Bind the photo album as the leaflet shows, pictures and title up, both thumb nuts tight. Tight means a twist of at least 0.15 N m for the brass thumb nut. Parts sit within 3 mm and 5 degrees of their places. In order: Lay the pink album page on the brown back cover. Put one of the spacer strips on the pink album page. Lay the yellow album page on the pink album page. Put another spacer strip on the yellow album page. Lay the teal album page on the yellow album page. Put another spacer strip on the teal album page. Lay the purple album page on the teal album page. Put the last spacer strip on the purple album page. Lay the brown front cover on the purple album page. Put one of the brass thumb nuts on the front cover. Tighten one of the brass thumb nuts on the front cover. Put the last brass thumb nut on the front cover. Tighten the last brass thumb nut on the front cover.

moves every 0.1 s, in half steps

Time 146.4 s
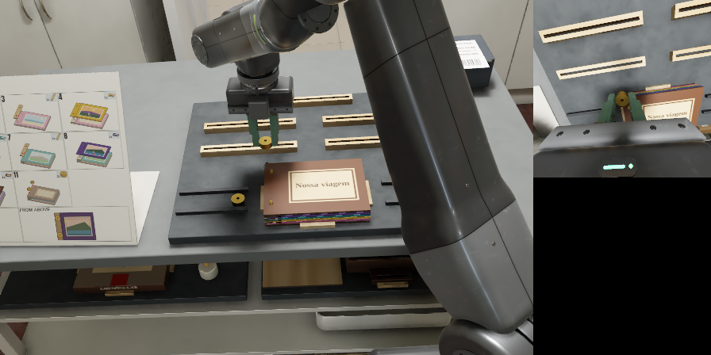C543 R485658434500600500600500500024e513543367

R515500436500420500500
R514506450500438500500
R509514470497462500500
R506518485497482500500
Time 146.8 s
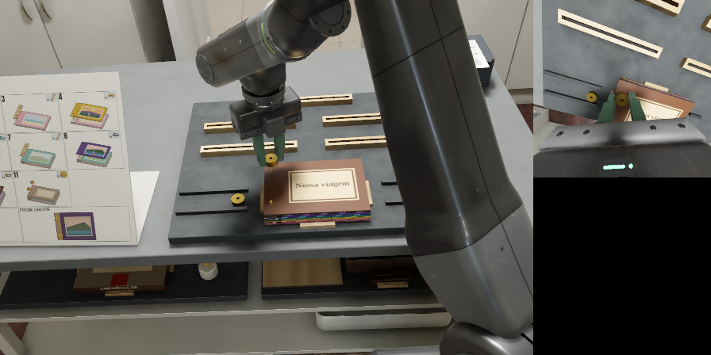C543 R487660425500600500592500539024e515539362

R503516495500494500500
R502508496
R502504499
R502500499
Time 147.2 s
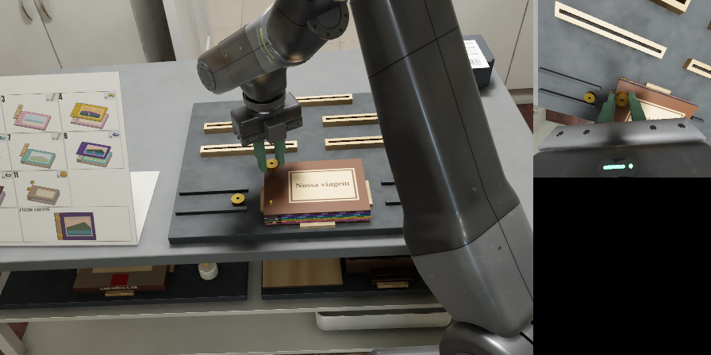C543 R487662425500600500592500540024e514540363

hold
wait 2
R502500499
hold
R500502500
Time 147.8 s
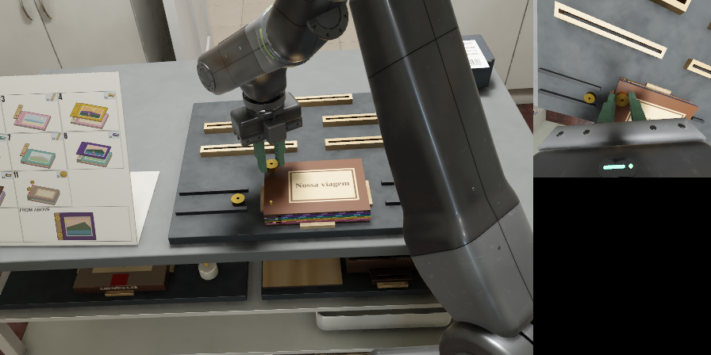C543 R487662425500600500592500540024e514540363

R500506500
R499508498
R500508497
hold
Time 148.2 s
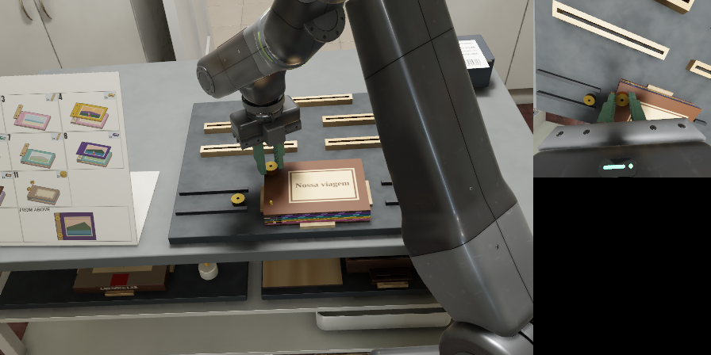C543 R486664425500600500592500540024e513541364

R502502499
R502500499503500500500
R502500499503508500500
R502502499500550500500
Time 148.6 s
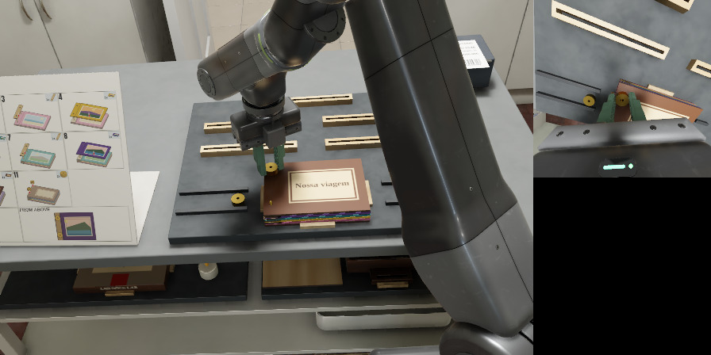C543 R486665425500600501592500538024e513541364

R502502499500594500500
R502502499500616500500
R502502499501620502500
R502502499501620502500
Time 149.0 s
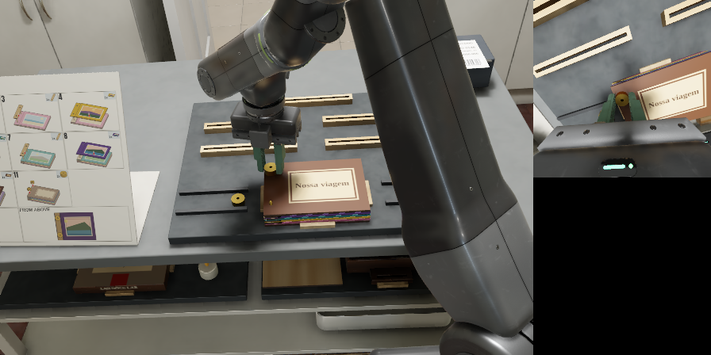C543 R486665425500600501593500462024e513541364

R502502499501620502500
R502502499501622502500
R502502499501622502500
R502502499501622502500
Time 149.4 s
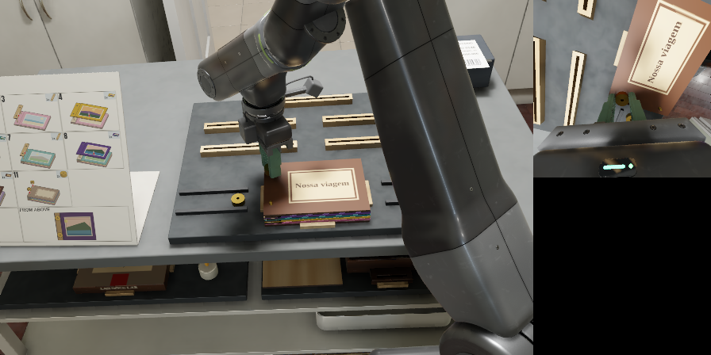C543 R487665425501600500528500404024e513541364

R502502499501620502500
R502502499501620502500
R500502500501622502500
R500502500501622502500
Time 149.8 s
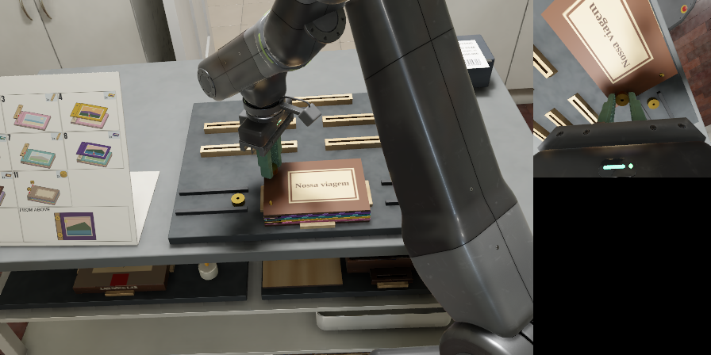C543 R487665425500600500443500418024e513541364

R500502500501620502500
R500502500501620502500
R500502500501622502500
R500502500501622502500
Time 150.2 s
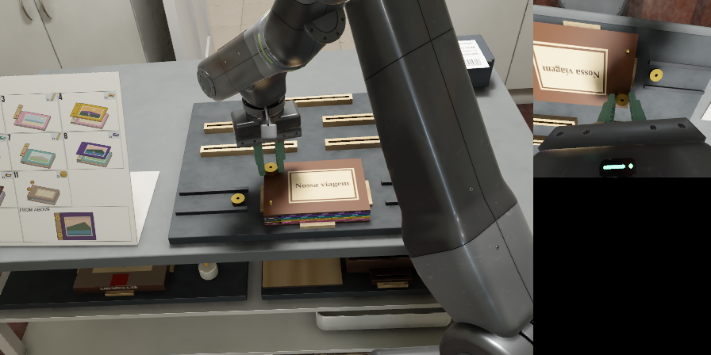C543 R486665424500600500400500494024e513541364

R501500502501620502500
R501502502501620502500
R501502502501622502500
R500502500501622502500
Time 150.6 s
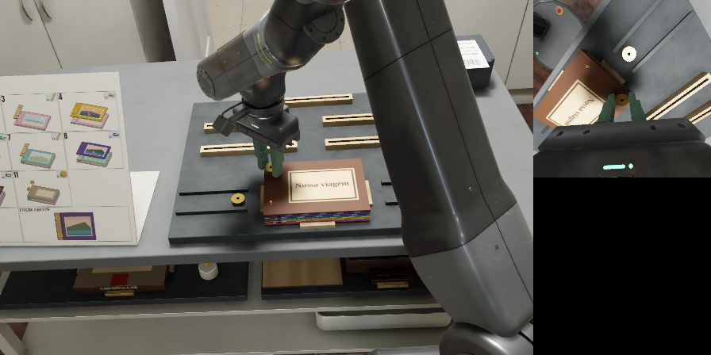C543 R486665425500600500433500574024e513541364

R502500499501620502500
R503502500501620502500
R503502500501620502500
R503502500503620500500
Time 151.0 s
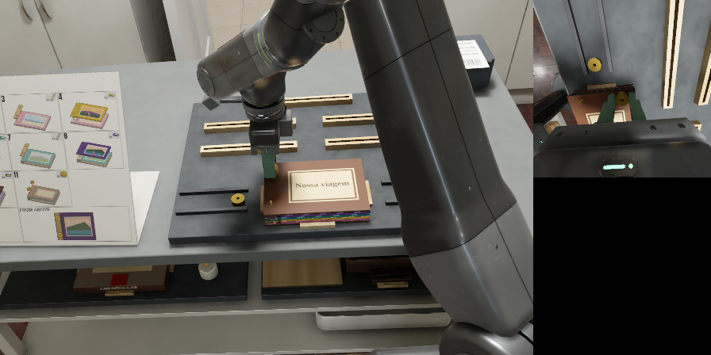C543 R486665425500600500516500599024e513541364

R503502500503612500500
R502502499500570500500
R502500499500526500500
hold
